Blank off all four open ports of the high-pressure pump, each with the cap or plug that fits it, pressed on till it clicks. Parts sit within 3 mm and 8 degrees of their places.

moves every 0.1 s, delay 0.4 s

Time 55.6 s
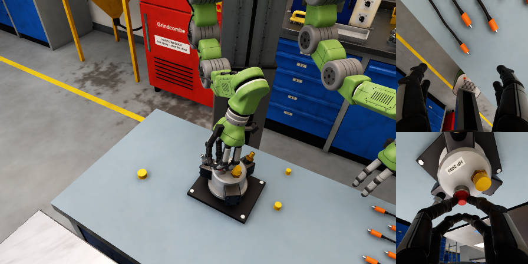C544 R515663387471594481545496411014t517486646i518516647m482506643r482494643e516637466 L637676381500600500405500468126t518574647i518426647m482426647r482574647e618630454

Rt500510496
hold
hold
R499501502
R499504502
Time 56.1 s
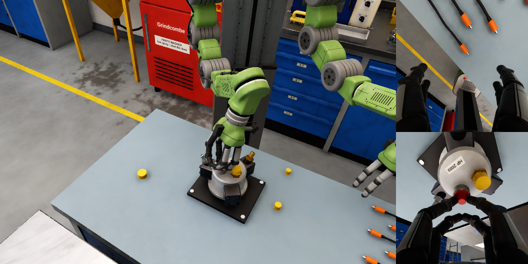C544 R514662387471594482545497411014t519486646i518516647m482506643r482494643e516636467 L637677381500600500405500468126t518574647i518426647m482426647r482574647e618630455

R499503502
R499501502r500505498
R499500501t500505497i500488495m500500499r500501499
Rt500498499i500497498m500509502r500492502
Rt500493500i500504499m500514503r500486503
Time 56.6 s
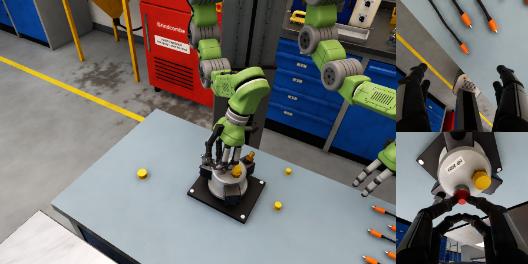C544 R514662387471594481544496411014t518487646i518517647m482506643r482494643e516637467 L637676381500600500405500468126t518574647i518426647m482426647r482574647e618630455

Rt500492501i500506500m500514503r500486503
Rt500493501i500506500m500509502
Rt500497500
Ri500501501
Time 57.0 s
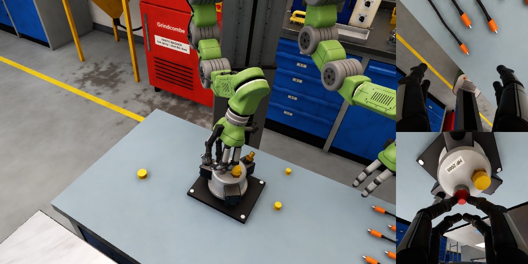C544 R514663387471594482544496410015t519485646i518516646m482510644r482491644e516636466 L637677381500600500405500468126t518574647i518426647m482426647r482574647e618630454

R500499501t500501500
R500494501i500499500
R502488501t500497500i500503499m500504500r500496500
R509479498500498500500t500494500i500505499m500506500r500494500
R517472495500495500500
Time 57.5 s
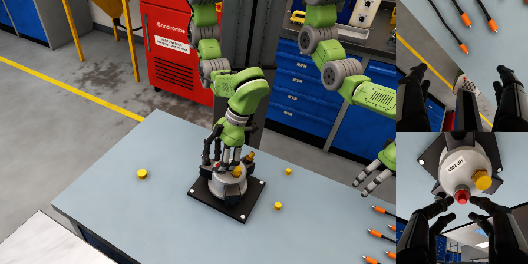C544 R514663387471594482544497410028t519478646i518522646m482521646r482479646e516636466 L637676381500600500405500468126t518574647i518426647m482426647r482574647e618630455

R528471490502487499500
R537477487503479498500
R544488484503473498500
R547500484502471498500
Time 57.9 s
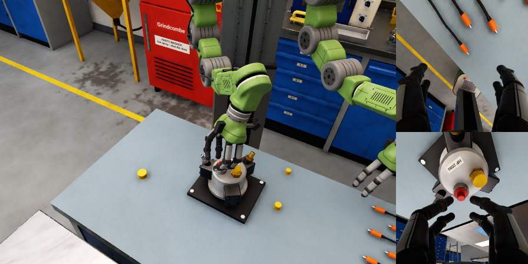C544 R516658387471594482545497411032t519476646i518524646m482524647r482476646e517633465 L637676381500600500405500468126t518574647i518426647m482426647r482574647e618630455

R546512484501470499500
R543520485500470499500
R539529488499469499500
R535534490498469499500
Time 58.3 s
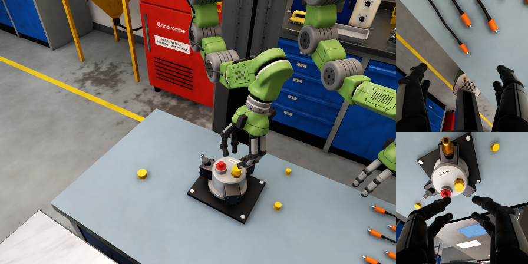C544 R530649381478595478567499426038t519473647i518527646m482527647r482473646e522626459 L637676381500600500405500468126t518574647i518426647m482426647r482574647e618630455

R530539492497470499500
R525540493496472500500
R518540496496476500500
R512537498496482500500
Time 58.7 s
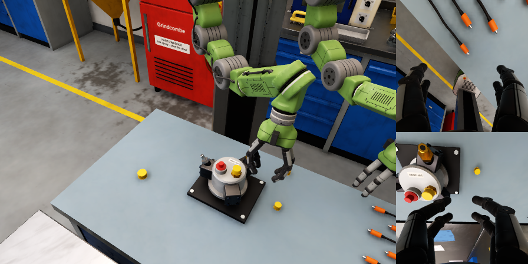C544 R549657374488596473592500460038t519473647i518527646m482527647r482473646e528629455 L637677381500600500405500468126t518574647i518426647m482426647r482574647e618630455

R506528500497490499500
R502518502499496499500
R499508502
hold
